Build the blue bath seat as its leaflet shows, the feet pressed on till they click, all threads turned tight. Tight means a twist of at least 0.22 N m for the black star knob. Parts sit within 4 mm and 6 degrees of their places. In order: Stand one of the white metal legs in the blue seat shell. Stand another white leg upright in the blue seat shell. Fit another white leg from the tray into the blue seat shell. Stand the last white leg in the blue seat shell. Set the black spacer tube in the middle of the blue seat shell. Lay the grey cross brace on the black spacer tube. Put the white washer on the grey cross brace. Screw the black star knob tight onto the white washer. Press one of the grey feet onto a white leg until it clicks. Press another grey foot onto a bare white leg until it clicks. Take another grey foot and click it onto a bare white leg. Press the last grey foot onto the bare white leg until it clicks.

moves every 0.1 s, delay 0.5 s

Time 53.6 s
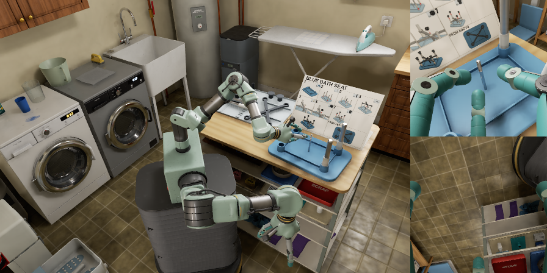C539 R548745400500600500487500599142t500418647i571541647m429541647e481671384 L595734538584542534549468419032t500534647i517491646m484490647e523676573

L467508564481490505500
L466508564481490505500
L466508565481490505500
L467508565481489505500e440539555
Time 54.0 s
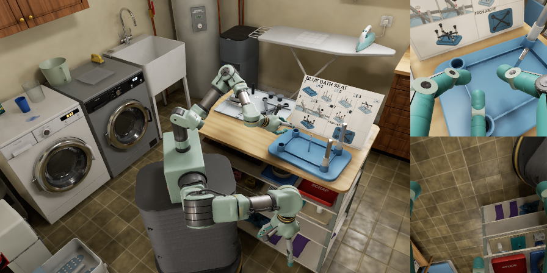C539 R548745400500600500487500599142t500418647i571541647m429541647e481671384 L582737561579554529558450435032t500534647i517491646m484490647e511682606

L467509564482489506500e438540548
L467509564482488506500e439541540
L467509564482488506500
L467509564482487507500
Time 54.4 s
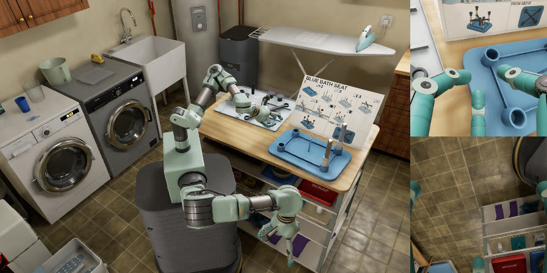C539 R548745400500600500487500599142t500418647i571541647m429541647e481671384 L573739578574563525565442451032t500534647i517491646m484490647e499689622

L467510564483487507500
L467510563483486508500
L467510563483485508500
L468510562483484508500
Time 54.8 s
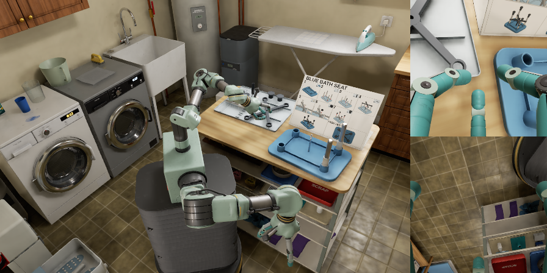C539 R548744400500600500487500599142t500418647i571541647m429541647e481672384 L562743599567571520574438472032t500534647i517491646m484490647e479702639

L468510561483484509500
L469510558483484509500
L471509556484483510500
L473509552485482510500
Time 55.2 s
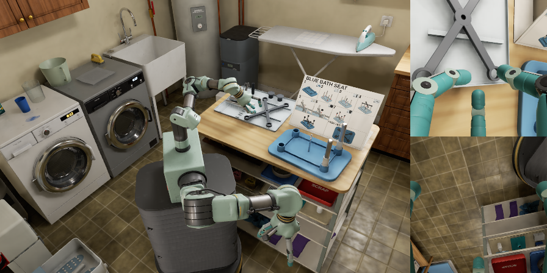C539 R548744400500600500487500599142t500418647i571541647m429541647e481671384 L551746619559579514581441496032t500534647i517491646m484490647e461717647

L475509549485482511500
L476508545486482511500
L478508542487482511500
L480507537488481511500
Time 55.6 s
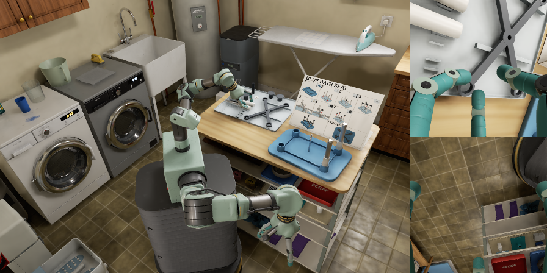C539 R548744400500600500487500599142t500418647i571541647m429541647e481671384 L539751640548587506584452524032t500534647i517491646m484490647e448730648

L483507533488481512500
L486506528489481512500
L489505523489481513500
L491504518490482512500
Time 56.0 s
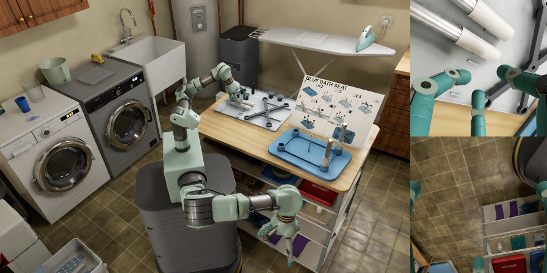C539 R548744400500600500487500599142t500418647i571541647m429541647e481671384 L532754654538592500582466545032t500534647i517491646m484490647e447732648

L492503514492484511500
L494502510494488508500
L496501506496492505500
L497500503498496503500e505493499
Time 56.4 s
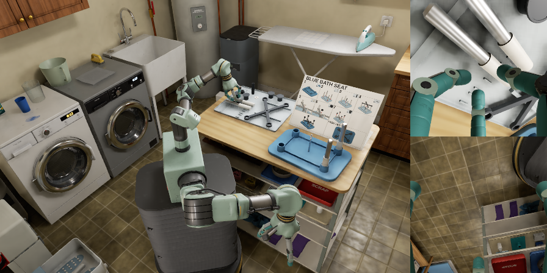C539 R548744400500600500487500599142t500418647i571541647m429541647e481671384 L526756664527596494574483565032t500534647i517491646m484490647e449730648

hold
L499498500
hold
hold
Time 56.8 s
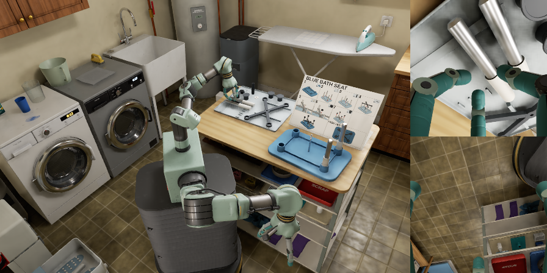C539 R548744400500600500487500599142t500418647i571541647m429541647e481671384 L523758669518598488563498578032t500534647i517491646m484490647e453726648

hold
L499506498
L499514498
L499522498500499499500
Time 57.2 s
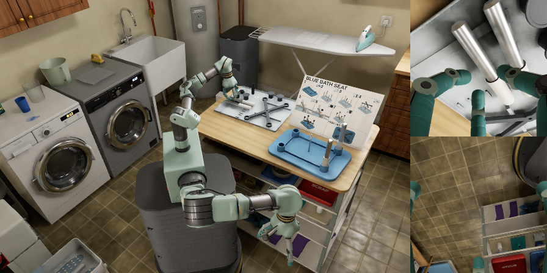C539 R548744400500600500487500599142t500418647i571541647m429541647e481671384 L523758670516598487561500579032t500534647i517491646m484490647e454725648

L499525499
L499522499
L499517499
L499510499
hold
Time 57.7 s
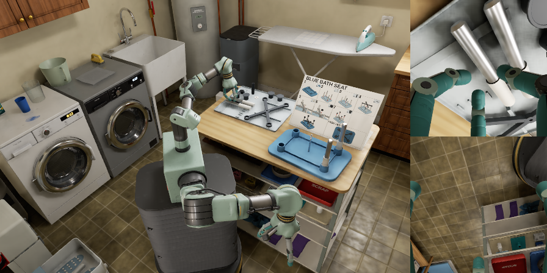C539 R548744400500600500487500599142t500418647i571541647m429541647e481671384 L523760669516598487561500579032t500534647i517491646m484490647e454726648

hold
hold
hold
hold
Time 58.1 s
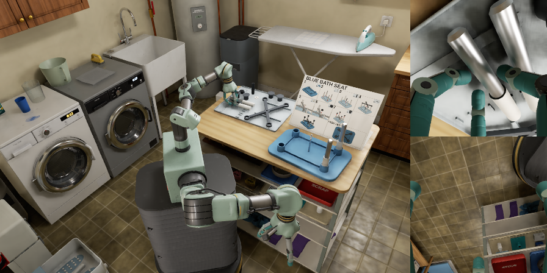C539 R548744400500600500487500599142t500418647i571541647m429541647e481671384 L523768669517598488560500580032t500534647i517491646m484490647e452729648

hold
L499498498
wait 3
Lt500490500i491505500m508505499
Lt500482500i486508496m511507498
Lt500481499m509506498
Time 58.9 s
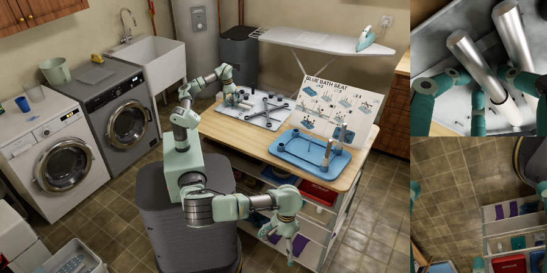C539 R548744400500600500487500599142t500418647i571541647m429541647e481671384 L523769669517598488560500580032t500534647i517491646m484490647e451730648

Lt500480498i486510493m508506497
Lt500477495i486514491m510510495
Lt500474493m513514493
Lt500474491i490514492m513517491
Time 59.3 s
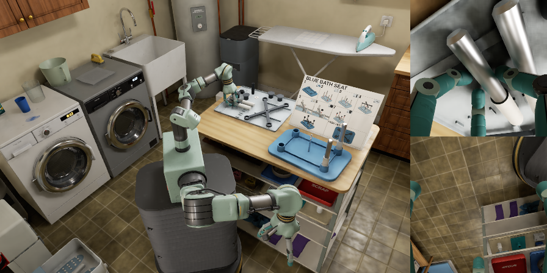C539 R548744400500600500487500599142t500418647i571541647m429541647e481671384 L523769669517598488560500580019t500527648i511493647m489493647e451730648

Lm514520488
Lm515522486
hold
hold
